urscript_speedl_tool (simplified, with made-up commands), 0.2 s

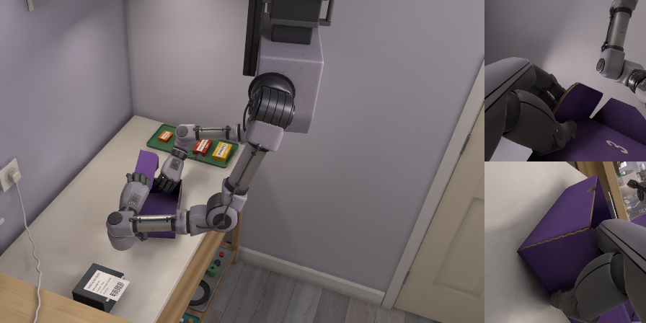R -201 1362 1443, -47 87 -13, 4 -12 -99, 4, tips 15 33 124, 21 52 124, 5 52 125, -11 53 121, -30 55 109. L -269 1176 1264, -28 33 90, -50 75 -43, 13, tips 16 -44 121, 23 -77 125, 5 -68 127, -12 -65 121, -32 -65 109. Base. Camera 1380, 5 64 77, 100 -7 0

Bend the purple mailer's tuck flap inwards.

right: speedl(in_tool([0.000, -0.002, 0.001, 0.00, 0.00, 0.00]), a=5)
right: rq_move(255)
right: set_thumb([0.000, 0.000, 0.000])
right: set_index([0.000, 0.000, 0.000])
right: set_middle([0.000, 0.000, 0.000])
right: set_ring([0.000, 0.000, 0.000])
right: set_little([0.000, 0.000, 0.000])
left: speedl(in_tool([-0.003, -0.002, 0.000, 0.00, 0.00, 0.00]), a=5)
left: rq_move(197)
left: set_thumb([-0.001, 0.057, 0.006])
left: set_index([-0.004, 0.063, 0.001])
left: set_middle([0.000, -0.036, 0.004])
left: set_ring([0.001, -0.006, 0.000])
left: set_little([-0.002, -0.005, 0.000])
set_base([0.000, 0.000, 0.00])
